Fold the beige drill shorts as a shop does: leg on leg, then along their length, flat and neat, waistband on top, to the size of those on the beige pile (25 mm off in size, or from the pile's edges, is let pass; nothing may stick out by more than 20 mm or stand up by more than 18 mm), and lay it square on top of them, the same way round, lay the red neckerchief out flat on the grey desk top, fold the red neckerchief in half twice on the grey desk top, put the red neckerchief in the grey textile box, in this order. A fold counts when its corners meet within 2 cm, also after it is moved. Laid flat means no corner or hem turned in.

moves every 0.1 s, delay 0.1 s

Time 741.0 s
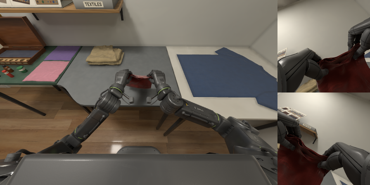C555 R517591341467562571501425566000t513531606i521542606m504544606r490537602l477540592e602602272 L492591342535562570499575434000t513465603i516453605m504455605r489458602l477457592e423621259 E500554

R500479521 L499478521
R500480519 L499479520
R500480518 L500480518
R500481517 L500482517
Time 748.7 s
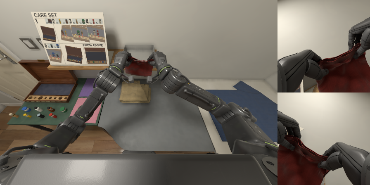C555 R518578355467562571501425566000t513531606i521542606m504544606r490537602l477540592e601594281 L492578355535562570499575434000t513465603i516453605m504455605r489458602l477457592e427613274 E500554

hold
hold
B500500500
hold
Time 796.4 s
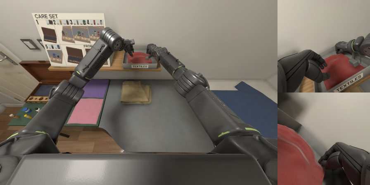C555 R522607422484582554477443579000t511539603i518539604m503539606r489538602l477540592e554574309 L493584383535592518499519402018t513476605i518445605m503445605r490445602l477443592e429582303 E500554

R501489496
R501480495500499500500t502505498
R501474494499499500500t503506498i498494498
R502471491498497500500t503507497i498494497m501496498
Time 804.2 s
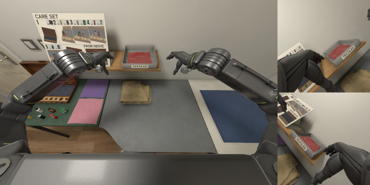C555 R547582350480592534474462589079t513493604i518586605m503585606r489586602l477584588e621570271 L464582351523591534481539410080t513507604i518414605m503415605r490414602l477414587e389577276 E500554

done
